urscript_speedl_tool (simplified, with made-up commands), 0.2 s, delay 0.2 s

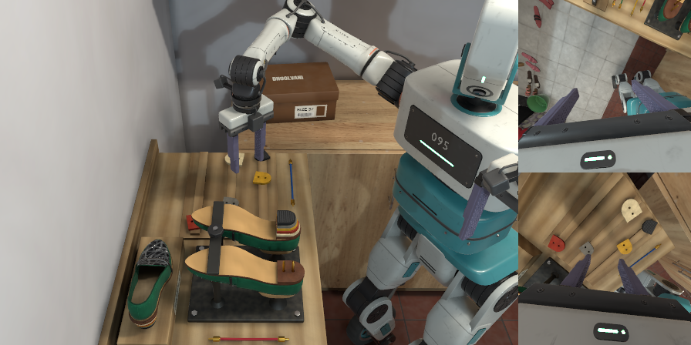R -28 844 1005, 0 100 0, 78 0 63, 66. L 379 637 519, 0 100 0, -49 0 87, 128. Camera 1857, 0 66 75, 100 0 0

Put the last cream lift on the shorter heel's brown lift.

right: speedl(in_tool([0.222, 0.010, 0.085, 0.00, 0.01, 1.31]), a=5)
right: rq_move(118)
left: speedl(in_tool([0.000, 0.000, 0.000, 0.00, 0.00, 0.00]), a=5)
left: rq_move(0)
